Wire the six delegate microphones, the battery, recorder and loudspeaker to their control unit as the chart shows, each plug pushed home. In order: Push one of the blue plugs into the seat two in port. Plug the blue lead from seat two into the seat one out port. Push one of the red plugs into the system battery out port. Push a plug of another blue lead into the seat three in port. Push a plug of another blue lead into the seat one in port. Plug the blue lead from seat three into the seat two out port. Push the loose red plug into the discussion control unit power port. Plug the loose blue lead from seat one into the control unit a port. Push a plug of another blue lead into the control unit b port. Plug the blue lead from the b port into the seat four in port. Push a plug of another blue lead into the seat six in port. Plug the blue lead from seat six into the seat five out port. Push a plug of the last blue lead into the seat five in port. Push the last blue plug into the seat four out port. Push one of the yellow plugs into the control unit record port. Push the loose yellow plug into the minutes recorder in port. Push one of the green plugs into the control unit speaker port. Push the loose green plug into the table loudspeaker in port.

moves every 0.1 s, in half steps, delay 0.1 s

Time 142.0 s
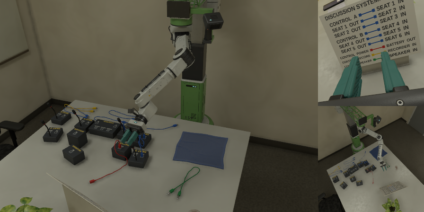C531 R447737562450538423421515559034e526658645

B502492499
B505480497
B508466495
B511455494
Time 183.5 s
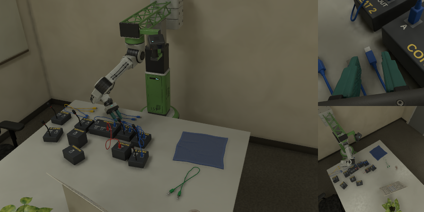C531 R413815733554562443427500432035e398727705

R522528485500520500500
R512526486
R507520490
R504514496500500500500
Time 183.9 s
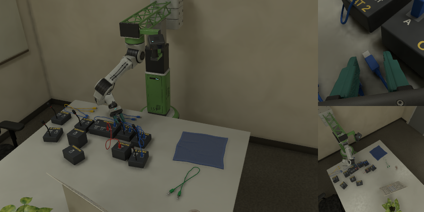C531 R417821730544561435417500444040e398730706

R503510500
R501508501500500500461
hold
hold
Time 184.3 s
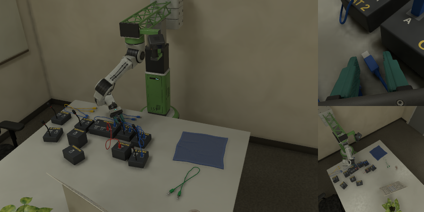C531 R417822729545561434417501444039e398731707

hold
hold
hold
hold
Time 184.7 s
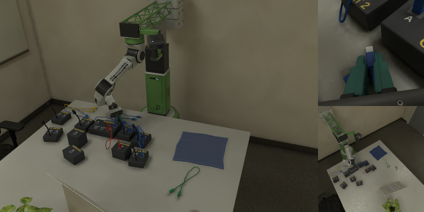C531 R417823730544561434417500444015e398732707

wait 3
R500498500500500500510
R501496499500500500508
R503496494
R504498493
R504502496
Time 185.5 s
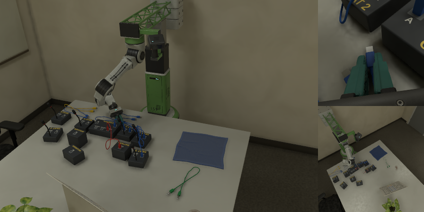C531 R418822729544561434417500444014e398731706

R501504499
hold
hold
R500500500501500501478
